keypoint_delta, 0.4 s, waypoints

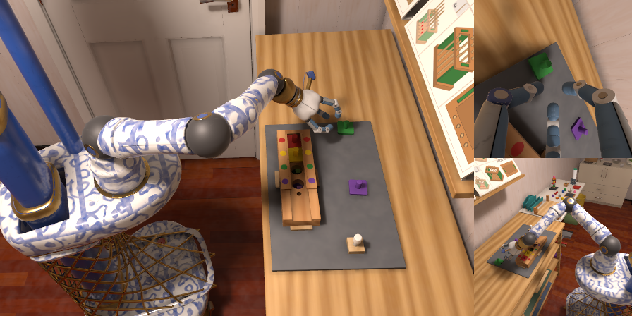R 222 998 900, 72 69 7, 41 -35 -84, 31, tips 0 -24 147, 20 12 146, -20 12 146. Base. Camera 1093, -5 79 61, 100 6 0

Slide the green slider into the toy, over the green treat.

R540520530501499506506493500i500500500m500500500 B500500500
